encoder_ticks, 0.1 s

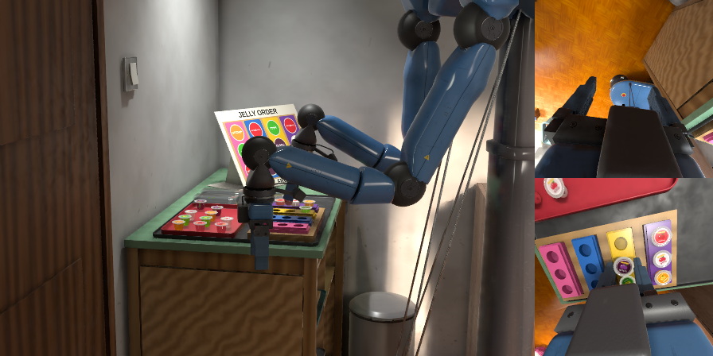R joints 4 -7 127 -3 -106 11, 416 -250 88, 24 -7 -97, -28 -96 0, 35. L joints 1 19 90 0 -109 -1, 545 225 58, 0 0 -100, 0 -100 0, 94. Torso joints 697. Base. Camera 680 1712 524, -10 -98 -19, -99 10 1
2090,1966,3497,2011,839,2173,35,2060,2266,3074,2048,803,2036,94,697,0,0,2048

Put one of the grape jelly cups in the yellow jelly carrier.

2086,1953,3503,2011,844,2177,0,2060,2266,3073,2048,804,2036,94,697,0,0,2048
